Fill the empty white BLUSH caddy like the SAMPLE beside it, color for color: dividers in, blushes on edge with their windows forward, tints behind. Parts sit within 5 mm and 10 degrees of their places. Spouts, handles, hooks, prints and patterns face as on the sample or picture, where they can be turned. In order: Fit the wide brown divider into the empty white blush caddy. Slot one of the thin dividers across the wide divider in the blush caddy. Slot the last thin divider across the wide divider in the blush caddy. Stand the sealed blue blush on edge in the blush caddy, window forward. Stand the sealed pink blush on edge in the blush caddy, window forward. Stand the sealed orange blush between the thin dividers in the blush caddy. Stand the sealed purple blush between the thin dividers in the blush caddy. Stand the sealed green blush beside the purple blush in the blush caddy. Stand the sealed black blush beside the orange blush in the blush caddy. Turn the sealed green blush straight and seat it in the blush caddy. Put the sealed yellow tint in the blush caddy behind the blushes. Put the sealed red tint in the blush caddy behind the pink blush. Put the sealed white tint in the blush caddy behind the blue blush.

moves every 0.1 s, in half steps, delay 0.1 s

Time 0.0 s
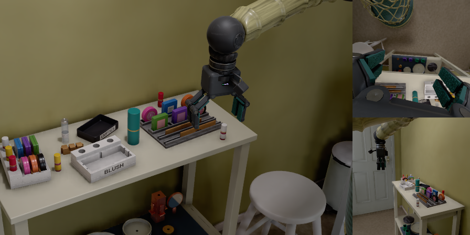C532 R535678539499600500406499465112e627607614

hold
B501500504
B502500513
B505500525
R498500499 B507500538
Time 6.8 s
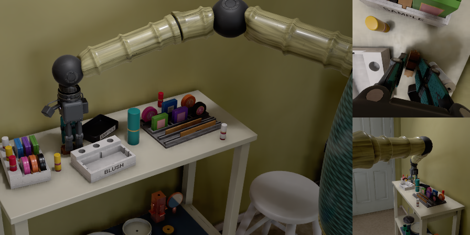C532 R436730583500600500461500592031e547640615

R498510499
hold
hold
R503500500500500500486
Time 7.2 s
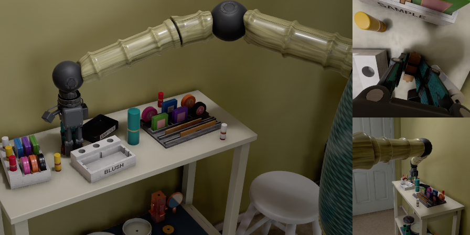C532 R436733583500600500461500592031e546641615

hold
R500500500
hold
hold
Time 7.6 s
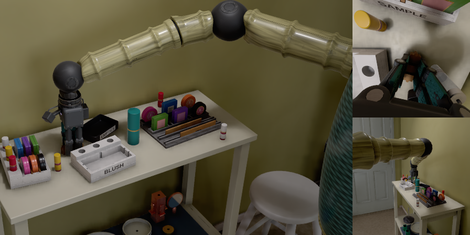C532 R436733583500600500461500592021e546641615

R500500500500500500496
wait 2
R501486498
R501470498500504500500
R505454497500518500500
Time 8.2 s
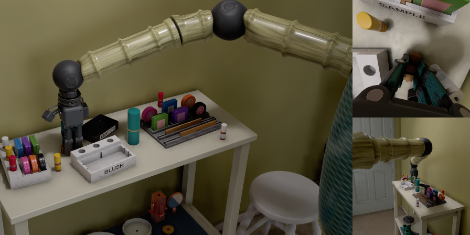C532 R436731583500600500461500592021e546641615

R512446492500534500500
R524440484500552500500
R537440476500566500500
R547448470500572500500
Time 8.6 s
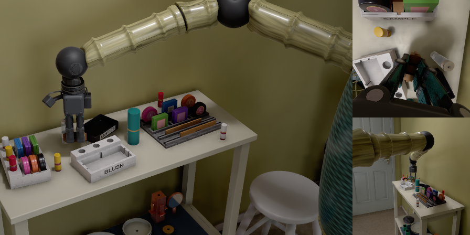C532 R440720580500600500492500600021e549632617

R556462464500572500500
R561478460498572499500
R562490459498570499500
R556502464500562497500
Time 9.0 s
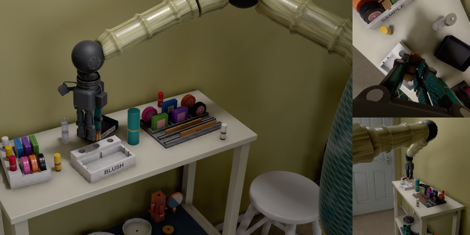C532 R452713572499600500544500590021e554619621

R546508468500552497500
R537516476500540500500
R529522482500528500500
R520522489500518500500
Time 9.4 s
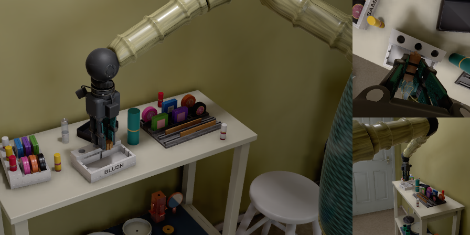C532 R461715566500600500571500570021e557612622

R511520491500510500500
R505516494498506499500
R503510497
R500504500500500500500
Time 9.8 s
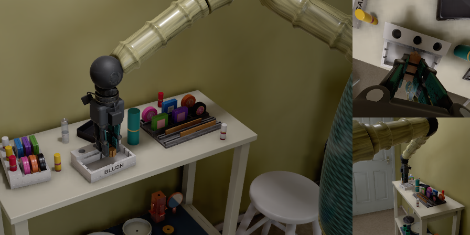C532 R464719564500600500578500563021e557612621

hold
R500500500
hold
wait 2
R498506499
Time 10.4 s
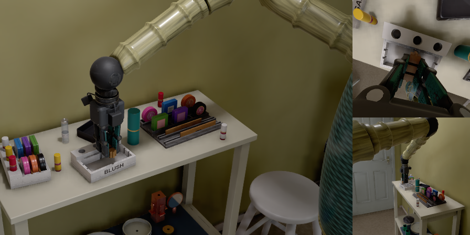C532 R464720564500600500578500563021e557612622

R496514499
R496520499
R498520499
R501516498
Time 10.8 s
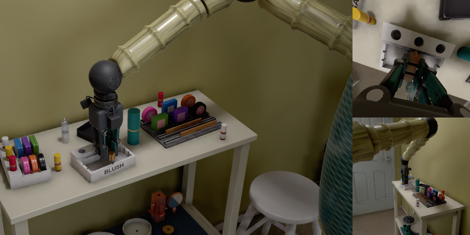C532 R463723564500600500578500563021e556614621

R500512500
R500508500
R500506500
hold
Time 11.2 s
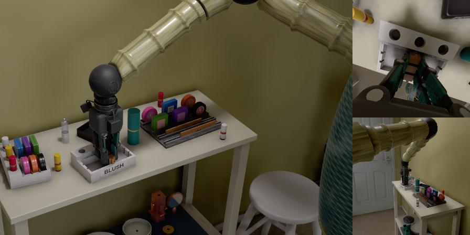C532 R463725564500600500578500563021e555616621

hold
hold
R500504500
R500510503
R500516503
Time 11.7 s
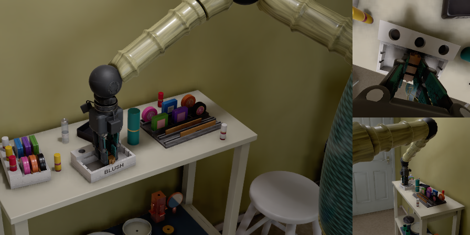C532 R463726564500600500578500563021e555616621

R500518503
R502516501
R500512500
hold
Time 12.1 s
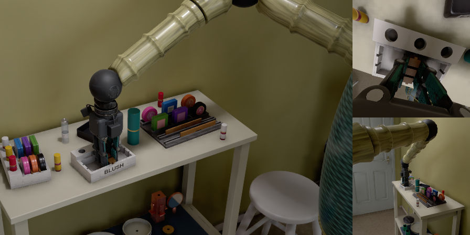C532 R463729565500600500578500563021e555618621

hold
hold
R501500498500500500510
R501500498500500500507
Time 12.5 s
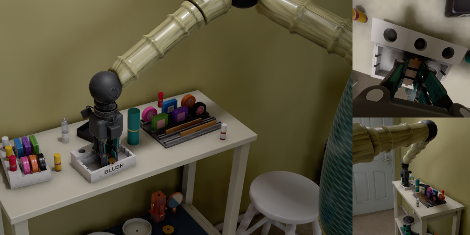C532 R463730565500600500578500563021e554619621

hold
R500498500
hold
hold
hold
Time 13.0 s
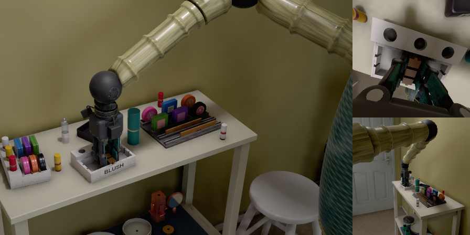C532 R463730565500600500578500563028e554618621

R500486500
R504470501500498500500
R522456508500492500500
R542452518500482500500
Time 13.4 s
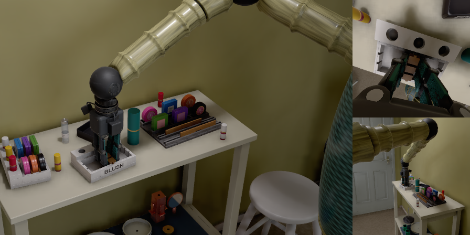C532 R464726565500600500577500564028e555617621

R567462532500460500500
R586476541500440500494
R594488550500428500500
R593496557500422497500
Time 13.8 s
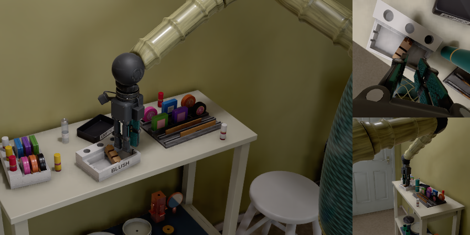C532 R477719571499600500557501582027e566610632

R588498566500420497500
R583500575501420498500
R575500581501422498500
R567502582500424497500
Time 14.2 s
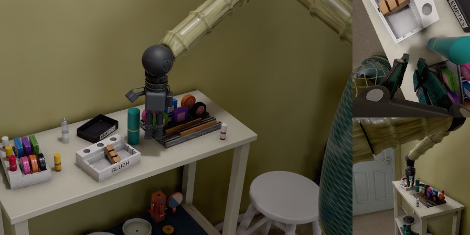C532 R498719587499600500494500600022e584610649

R553504576500432497500
R544506568498444499500
R537508558500458500500
R529512549501474498500
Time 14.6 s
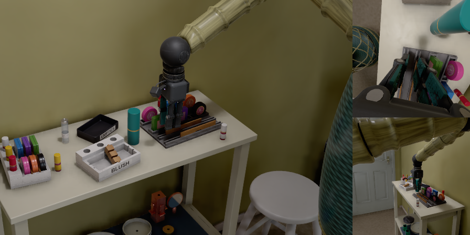C532 R509719603499600499449500586022e601613661

R521512534501486498500
R513512519
R505506507
hold
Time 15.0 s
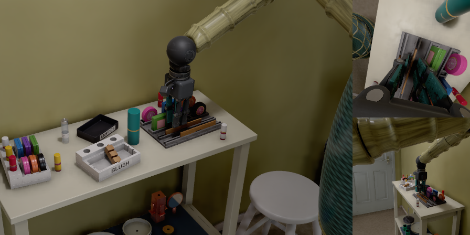C532 R513722610499600499441500581022e608615665

hold
R500500500
hold
hold
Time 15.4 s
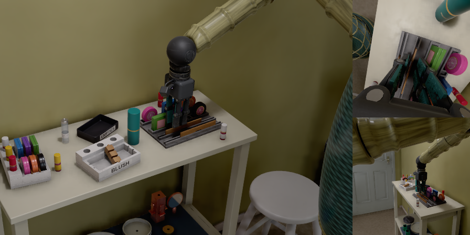C532 R513722610500600500441500581022e608616665

R497488492500500500514
R492476482
R480470462500498500500
R469472441500496500500
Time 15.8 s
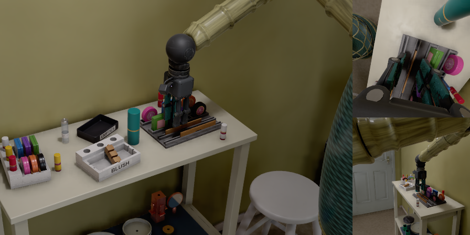C532 R512719608499600500441500581036e607614665

R456478425500494500500e438492465
R449484416500494500500e426496457
R442492415500494500500e419500450
R435496420500492500500
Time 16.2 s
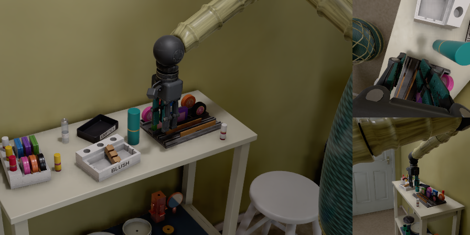C532 R502714591500600500437500578036e595612657

R425500427500492500500
R419500435500494500500
R417504446499494502500
R418506458499494502500
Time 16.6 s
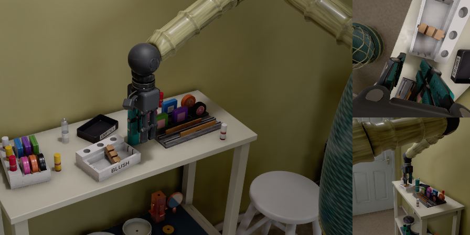C532 R488714577501600500434500575036e577613644

R430508468499496502500
R443510477500496503500
R464512487
R480512493
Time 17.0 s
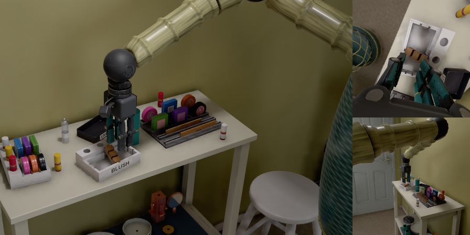C532 R471716569500600499431500572036e565618634

R491508498
hold
R502500501500500500500
hold
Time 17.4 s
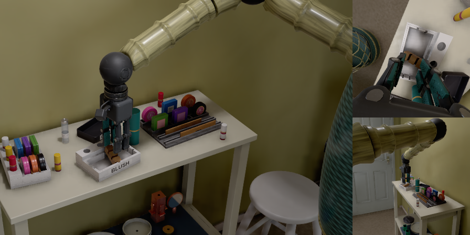C532 R470718568500600500431500572036e563619632

R500498500500500500495
R500494500501492498500
R501492498504482498500
R501490498508470497500
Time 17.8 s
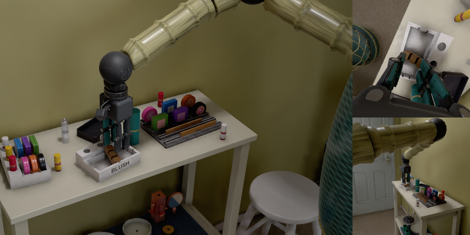C532 R470718569500600500429500570036e562619632

R501490498510456495500
R501490496512444495500
R504490493515436495500
R505490491517434496500
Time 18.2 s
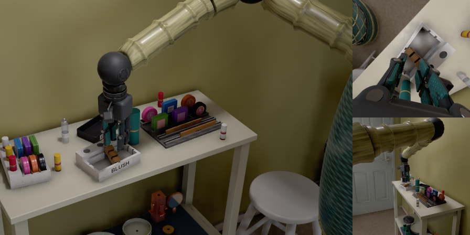C532 R470715568502600507411498545031e561618629

R504492493517436499500
R504494493516434500500
R504496490516434503500
R505498488515438505500
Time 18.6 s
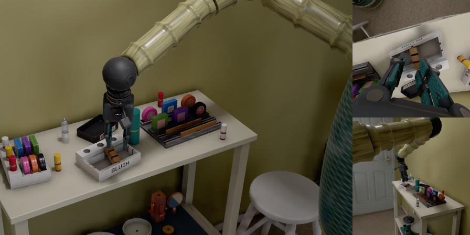C532 R471714567496598519400497496031e559614626

R505500488513442506500
R502500491510452506500
R502500494508462507500
R502504494505474504500
